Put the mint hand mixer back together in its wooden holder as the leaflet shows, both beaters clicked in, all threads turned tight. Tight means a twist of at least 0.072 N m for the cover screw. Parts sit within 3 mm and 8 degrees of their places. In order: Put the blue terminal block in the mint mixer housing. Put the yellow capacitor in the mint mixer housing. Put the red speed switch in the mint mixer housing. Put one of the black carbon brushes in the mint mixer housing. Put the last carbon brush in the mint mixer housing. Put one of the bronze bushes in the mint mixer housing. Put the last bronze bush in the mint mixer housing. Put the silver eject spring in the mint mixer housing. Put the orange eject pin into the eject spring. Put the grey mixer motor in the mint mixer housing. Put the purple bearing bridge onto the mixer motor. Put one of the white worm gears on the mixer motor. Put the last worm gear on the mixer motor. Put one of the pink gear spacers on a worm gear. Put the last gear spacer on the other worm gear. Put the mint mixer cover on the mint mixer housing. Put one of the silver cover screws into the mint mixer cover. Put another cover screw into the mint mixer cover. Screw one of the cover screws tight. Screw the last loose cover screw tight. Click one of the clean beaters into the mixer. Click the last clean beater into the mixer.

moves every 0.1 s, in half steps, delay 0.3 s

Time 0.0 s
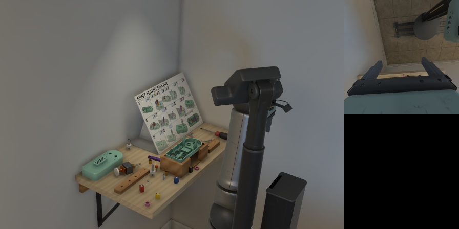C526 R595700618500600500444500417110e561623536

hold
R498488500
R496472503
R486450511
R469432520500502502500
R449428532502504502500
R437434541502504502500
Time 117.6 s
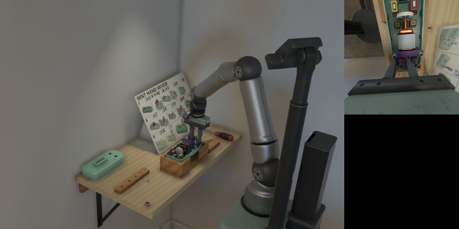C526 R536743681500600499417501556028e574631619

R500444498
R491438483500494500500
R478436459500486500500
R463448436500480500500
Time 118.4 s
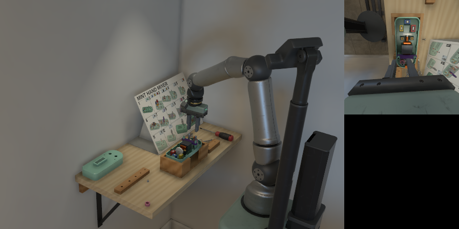C526 R529724668500600500410500543028e581625606

R453516411500470500500
R453520411498470500500
R451522412498472500500
R451528414500472500500
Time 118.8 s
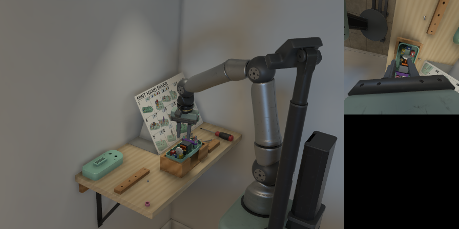C526 R518725649500600500402500521031e582624600

R451530414500472500500
R453532415498472500503
R454536417498472500500
R456538417500472500500e463510507
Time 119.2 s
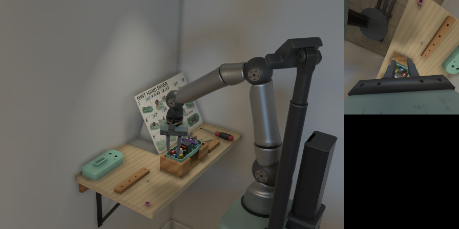C526 R507731629501600500400501499031e578625598

R454542417500472502500
R456546421500474502500
R459550422500476500500
R460556428498476500500
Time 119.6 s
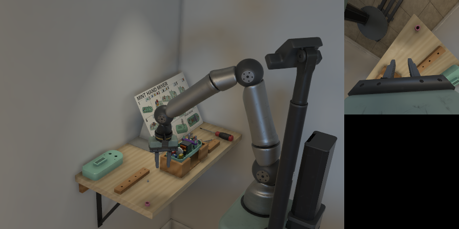C526 R497739611500600500403500477034e569627599

R463562436498478500500
R472560450500484500500
R484548470500490502500
R494530489
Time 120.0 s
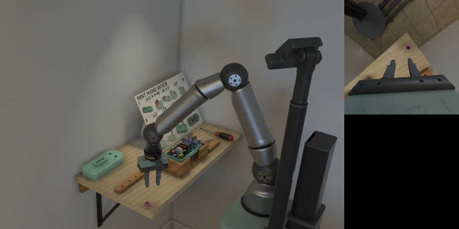C526 R488752595500600500408500460034e555633600

R498512498
R500504500
hold
hold
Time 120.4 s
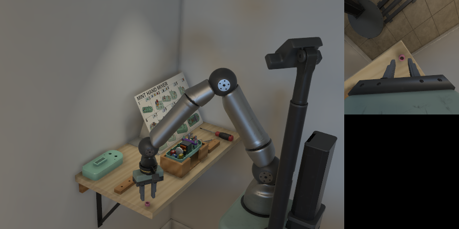C526 R486759591500600500410500456034e549636599

R500516498
R500532498500500498500
R500534498
R502524498
R502512500
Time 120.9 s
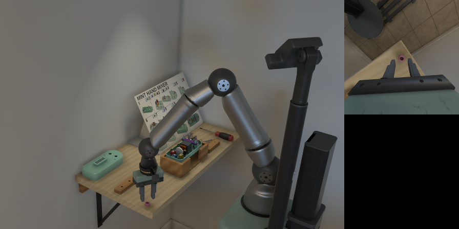C526 R486762591500600500410500456034e547638599

hold
hold
R500500500500500500466
hold
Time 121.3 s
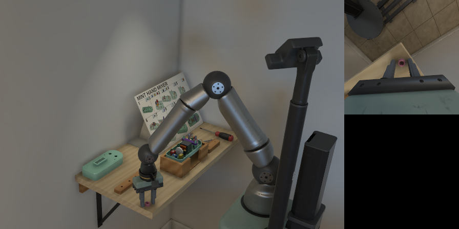C526 R486766591500600500410500456034e545639600

hold
hold
hold
hold
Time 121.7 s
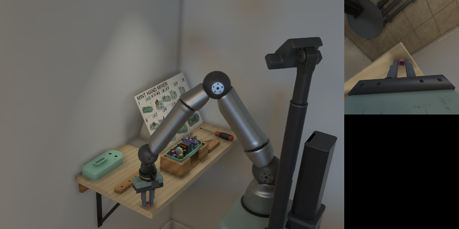C526 R486766591500600500410500456019e545639600

R500480502
R501456506
R510434522500508500500
R521424545500514500500
R531426565500520500500
R535438579500526500500
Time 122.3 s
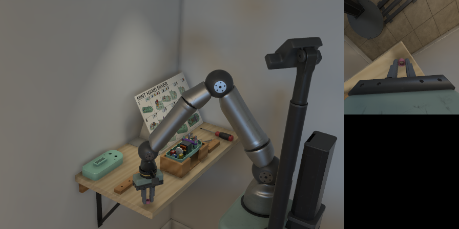C526 R487760592500600500410500457019e551635599

R539450588500528500500
R540458594500528500500
R543464596500530498500
R543470598500530498500
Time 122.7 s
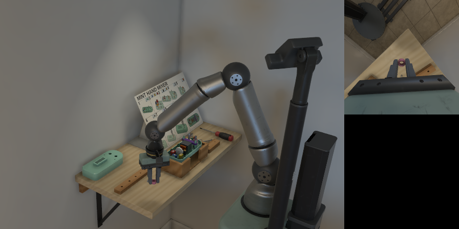C526 R494745607500600500404500473019e565629600

R543472598502530500500
R543476598502532500500
R543478600500532500500
R543482600500530500500
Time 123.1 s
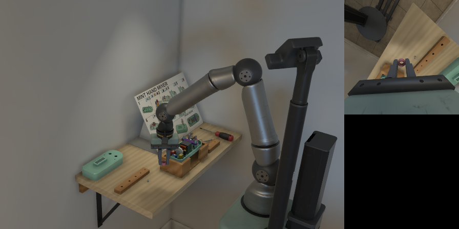C526 R503737628500600499400500495019e573626602

R543486600500530500500
R543488600502532500500
R544490602502532500500e503508536
R545492599500530500500
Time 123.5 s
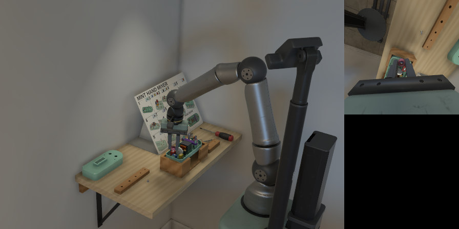C526 R513732650500600499402500519019e576626606

R545500599500530500500
R540504592502530500500
R532510571502524500500
R521514545500514500500
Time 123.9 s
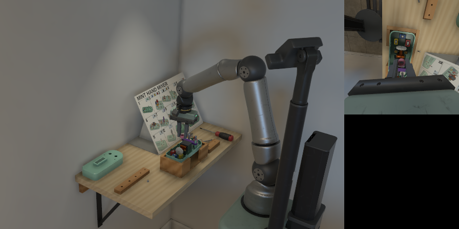C526 R524730675500600499410500544019e576629614

R508510523500506500500
hold
R500500500
hold
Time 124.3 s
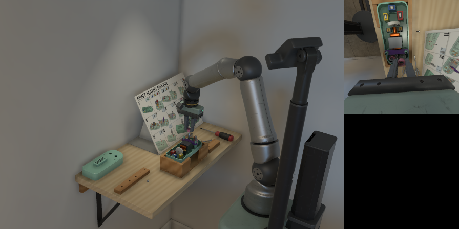C526 R529733686500600500417500555019e574631620

R500502500
R500510498
R500520498
R500522498
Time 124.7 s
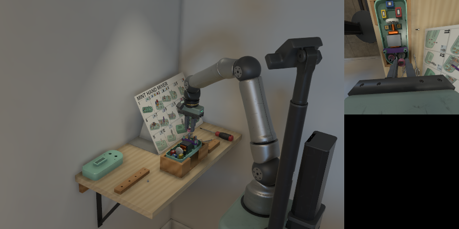C526 R529733686500600500417500555019e574631620

R500520500
R500518500
R500518500502500500500
R500518500
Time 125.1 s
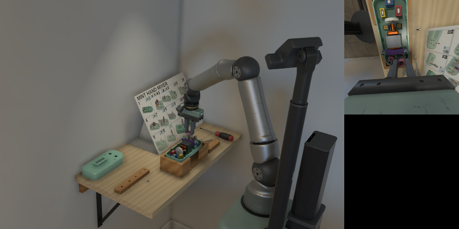C526 R529737686500600500417500555019e573632622

R500520500
R500520500
R500516500
R500510500
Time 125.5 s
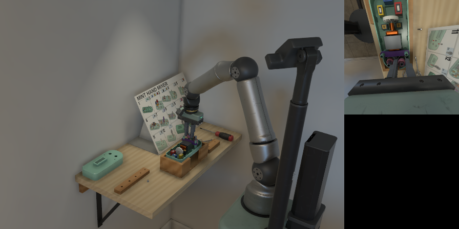C526 R529741686500600501417500555019e572633623

hold
hold
R500500500500500500510
R500500500500500500505
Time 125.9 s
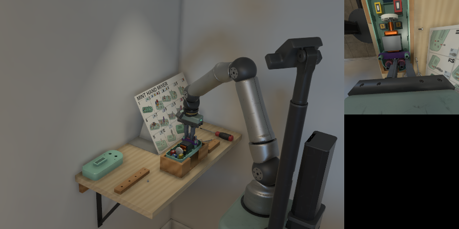C526 R529744686500600501417500555019e571634624

hold
hold
R500490500
R500472500
R500452500
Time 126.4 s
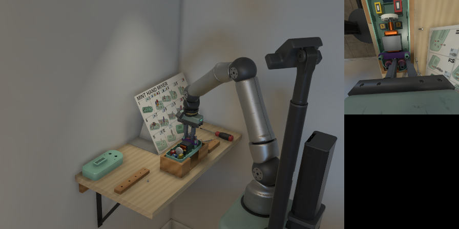C526 R529744686500600500417500555024e571634624

R496438499500498498500
R478434492500490498500
R447436480498476500500
R419448471498464500500
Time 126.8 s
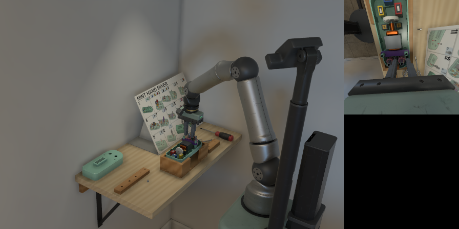C526 R529734686500600501416500555024e573631620

R404468465500456500500
R399488462500454500511
R397500461500454500500
R395508461500454500526
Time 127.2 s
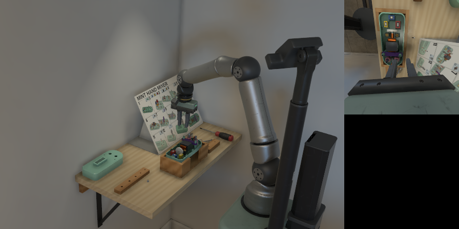C526 R513723680500600500405500532024e570632618

R397514463500452500500
R399518462500452502515
R399520462500454502500
R401524462500456500511e443546523
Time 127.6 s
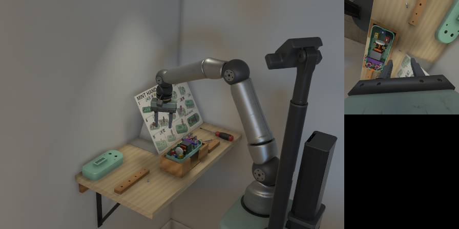C526 R490724672501600500400501497052e560637621

R399528464500456500500e439552522
R402530466498454500500
R401534462498454502500
R403538463500456502500
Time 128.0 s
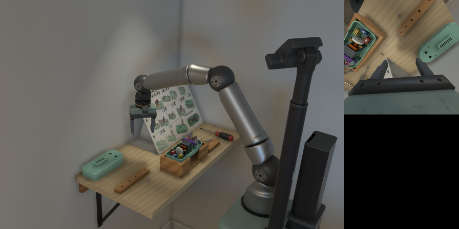C526 R471729664501600500406501467078e546647626

R406540465500458500500
R408546467500460500500
R415554469500460502500
R432554474500468502500
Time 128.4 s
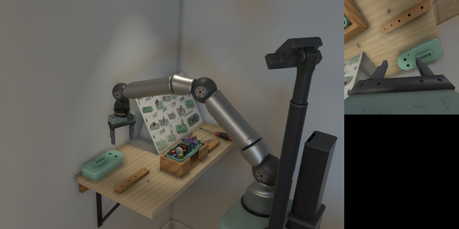C526 R449736656500600500423500436078e530663627

R456548484500480502500
R478532492
R492514500500498502500
R498502500
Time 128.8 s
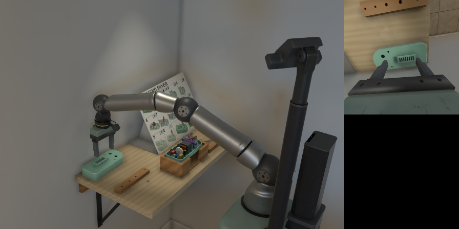C526 R432747650501600500442500418078e518682624

hold
hold
R500516500
R500532498
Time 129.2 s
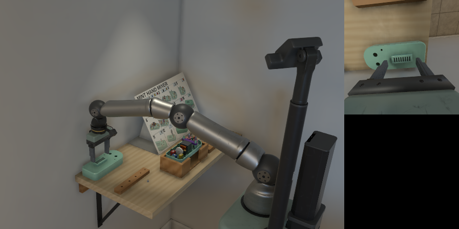C526 R431750650500600500444500417078e517683624

R500534498502500498500
R500524500
R500512500500500500500
hold
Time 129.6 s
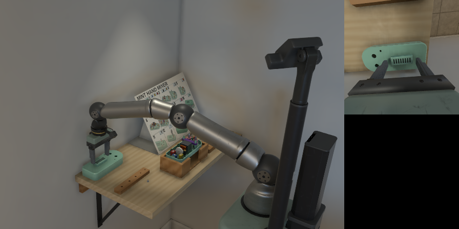C526 R431755650500600500444500417078e517685624

R500500500
R500500500500500500460
R500500500500500500460
R500500500500500500460
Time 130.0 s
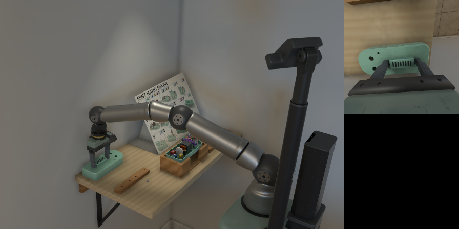C526 R431757650500600500444500417078e516685624

R500500500500500500490
R500500500500500500490
R500500500500500500490
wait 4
R500480500
R504456501
R523430504
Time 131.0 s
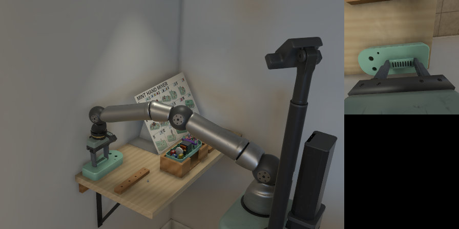C526 R431757650500600500444500417065e516685624

R547418509
R570422513
R587434516
R595446518
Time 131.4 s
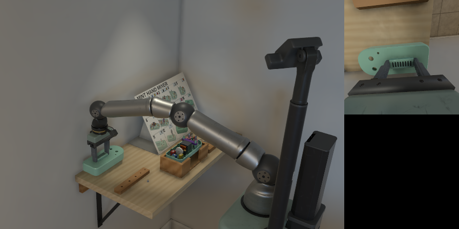C526 R436744651500600500444500417065e522674625

R599454518
R603462517
R605468519e587432498
R606472521
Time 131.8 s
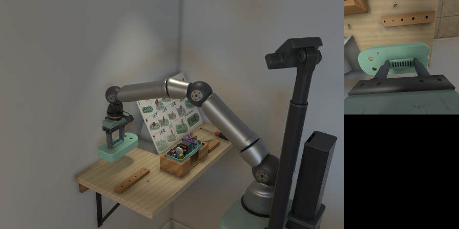C526 R453733654500600500444500417065e540653626

R606476521
R605478519
R608482520
R608486520
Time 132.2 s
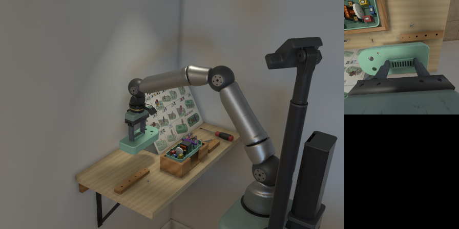C526 R477726658500600500444500417065e558639623

R608490520500498500500
R605494519
R599500518
R576508514
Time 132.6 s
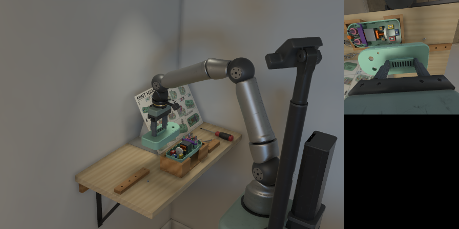C526 R500723662500600500444500417065e574630616

R549514511
R523512506
hold
hold
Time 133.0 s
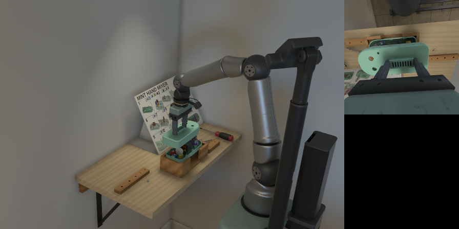C526 R519723665499600500445500417065e582626611

hold
R500510500
R500520500
R500524500
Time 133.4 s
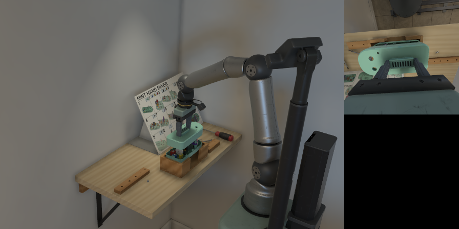C526 R521725666500600500445500417065e582626611

R500522500
R500520500
R500518500
R500518500
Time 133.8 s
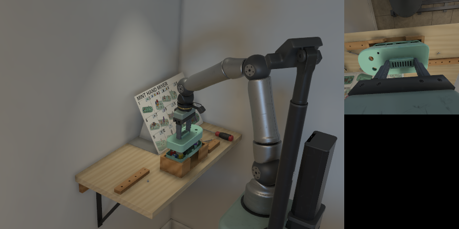C526 R521729666500600500445500417065e581627613

R500518500
R500518500
R500518500
R500518500
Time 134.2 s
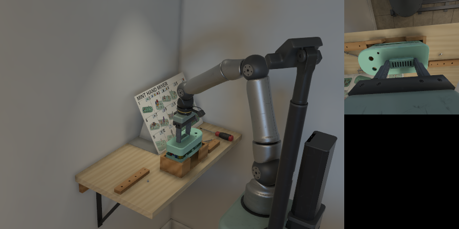C526 R521734666500600500445500417065e580628615

R500516500
R500510500
hold
hold
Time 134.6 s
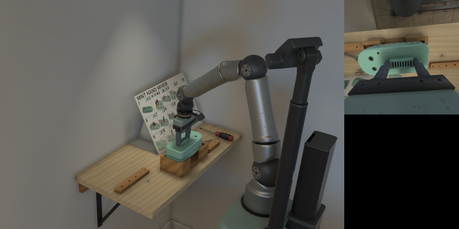C526 R521737666500600500445500417065e578629617

R500502500
R500500500500500500510
R500500500500500500508
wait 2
R500498500
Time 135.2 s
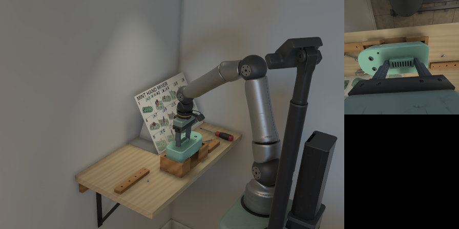C526 R521737666500600500445500417073e578629616

R500484500
R498466502
R491450508500502500500
R478444514500504500469
R455472531500506500500
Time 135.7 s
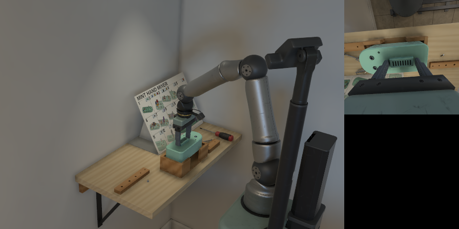C526 R521734666500600500445500417073e579628615

R437508545500506500460
R436544547498506500480
R444564539500508500500
R453578531
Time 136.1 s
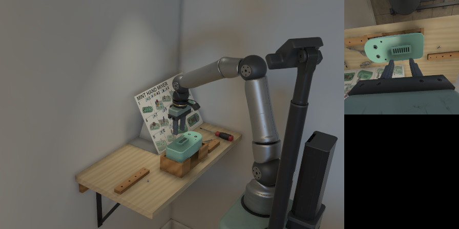C526 R512728672500600500442500419025e575631620

R462586526500504502500e461546552
R475586517500504502500e468542545
R486582513
R491566504
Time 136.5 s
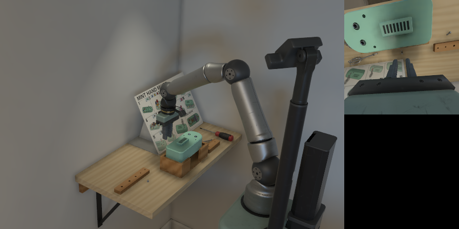C526 R502744680500600500438500422022e564641632

R498544502
R500520500
hold
hold
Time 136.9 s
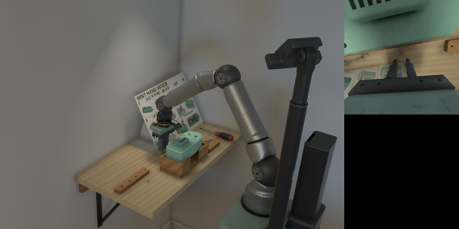C526 R500759681500600500437500422022e559647638

hold
R500518500500496500500
R500534498500492500500
R500536500500494500500
R500528500
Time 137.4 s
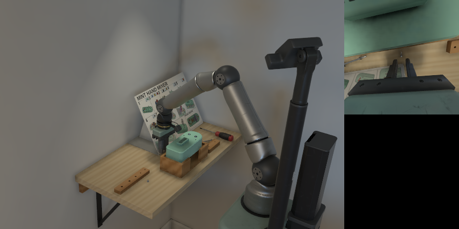C526 R499759681500600500438500422022e559648639

R500516500
hold
hold
R500500500500500500478
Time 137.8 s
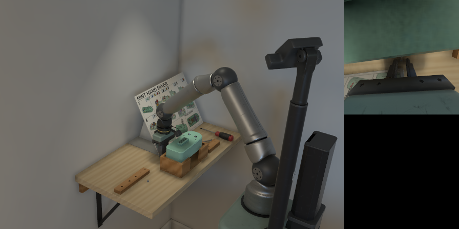C526 R499767681500600500440500420022e557651641

hold
hold
hold
hold
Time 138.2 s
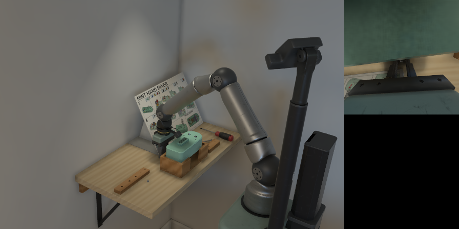C526 R499767681500600500440500420008e557651641

hold
R500480500
R500458500
R504432499504502499500
R510414500510506498500
R518402499520514498500
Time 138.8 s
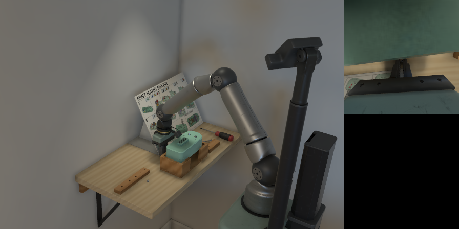C526 R499764681500600500440500420008e558648639

R528402497529522501500
R536410497539528503500
R544420498548534505500
R548436495551536509500
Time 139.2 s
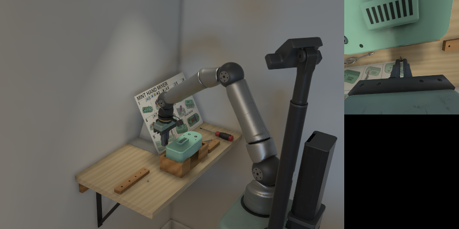C526 R502745681501599511434509425008e564637625

R550448495551534513500
R550462495552532515500
R548470495552532518500
R548478495553530522500
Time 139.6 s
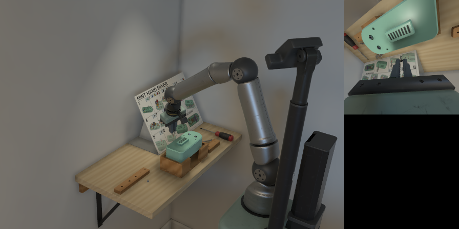C526 R512728680503589545417527451008e573627605

R548484493554528524500
R547492491554524526500
R545502491554520528500
R545516491553516531500e445516521
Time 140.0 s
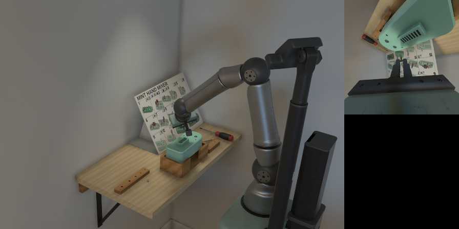C526 R523722678505566575405527482008e578625597

R541528490549512531500
R527536493533506522500
R511536496517502513500
R506524499507502505500
